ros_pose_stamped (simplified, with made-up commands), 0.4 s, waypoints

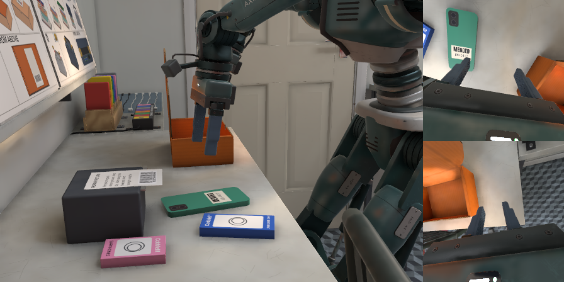R 401 -191 116, 44 11 -89, 0 -99 -12, 36. L 491 220 89, 16 1 -99, 9 -100 0, 90. Base. Camera 612 1005 302, -17 -95 -26, -98 18 -3
right_pose: {position: {x: 0.4006, y: -0.1912, z: 0.1156}, orientation: {x: -0.972, y: 0.014, z: -0.226, w: 0.061}}
right_gripper: {position: 0.0361}
left_pose: {position: {x: 0.4907, y: 0.2204, z: 0.0887}, orientation: {x: -0.996, y: -0.046, z: -0.080, w: 0.003}}
left_gripper: {position: 0.0900}
base: {forward: 0.0000, left: 0.0000, turn_left: 0.000}

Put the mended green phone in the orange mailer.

right_pose: {position: {x: 0.4010, y: -0.1915, z: 0.1148}, orientation: {x: -0.972, y: 0.015, z: -0.225, w: 0.060}}
left_pose: {position: {x: 0.5061, y: 0.3102, z: 0.0629}, orientation: {x: -0.996, y: -0.085, z: -0.002, w: 0.002}}
left_gripper: {position: 0.0901}
base: {forward: -0.0001, left: 0.0000, turn_left: 0.000}
